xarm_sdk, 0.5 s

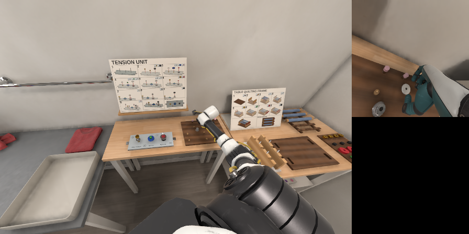R 453 -623 830, 0 0 -100, 68 -73 0, 23, tips 16 20 107, 17 73 108, 6 44 74, -10 40 66, -22 39 60. Base. Head -37 41. Camera 69 -56 1483, 59 -45 -67, -60 -80 1
arm.set_servo_cartesian([453.2, -622.9, 830.4, -180.0, 0.0, 43.1])
arm.set_gripper_position(208)
arm.move_thumb(16.1, 19.9, 106.8)
arm.move_index(16.7, 73.1, 107.8)
arm.move_middle(6.3, 43.5, 74.2)
arm.move_ring(-10.2, 40.1, 65.7)
arm.move_little(-21.6, 39.3, 59.5)
base.move(0.0, 0.0, 0.0)
head.move(-36.8, 41.2)

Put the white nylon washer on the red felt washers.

arm.set_servo_cartesian([454.1, -622.5, 813.0, -180.0, 0.1, 43.1])
arm.set_gripper_position(206)
arm.move_thumb(16.1, 19.8, 106.8)
arm.move_index(15.9, 73.5, 107.9)
arm.move_middle(6.3, 43.5, 74.3)
arm.move_ring(-10.2, 40.1, 65.6)
arm.move_little(-21.3, 39.3, 59.1)
